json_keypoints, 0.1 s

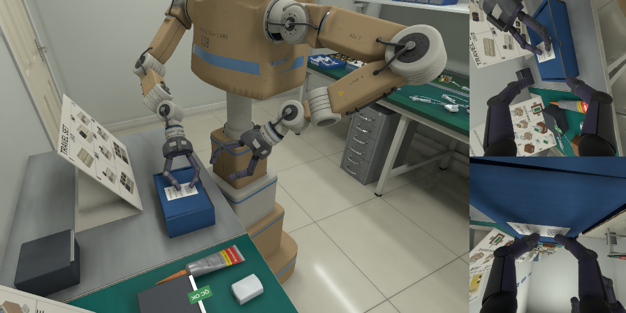R 367 178 934, 28 68 -68, -95 29 -10, 23, tips 0 -21 146, 0 18 146. L 293 280 1017, 61 -46 -65, -51 39 -76, 59, tips 0 38 146, 0 -38 147. Base. Camera 663 783 1480, -52 -64 -56, -77 64 -1
{"right": {"points": [333.4, 96.2, 1015.0, 386.9, 172.1, 936.0, 346.3, 184.5, 932.0], "thumb": [0.0, -20.8, 146.0], "index": [0.0, 18.5, 145.7]}, "left": {"points": [220.5, 335.8, 1094.2, 272.8, 295.7, 986.3, 313.6, 264.6, 1046.9], "thumb": [0.0, 38.1, 146.2], "index": [0.0, -38.0, 146.6]}, "base": [0.0, 0.0, 0.000]}

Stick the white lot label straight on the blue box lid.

{"right": {"points": [334.1, 95.4, 1012.2, 396.6, 167.8, 933.6, 338.8, 185.5, 927.5], "thumb": [0.0, -32.8, 146.0], "index": [0.0, 35.5, 146.7]}, "left": {"points": [220.6, 335.8, 1094.1, 272.9, 295.8, 986.1, 313.8, 264.6, 1046.9], "thumb": [0.0, 38.2, 146.2], "index": [0.0, -38.1, 146.5]}}
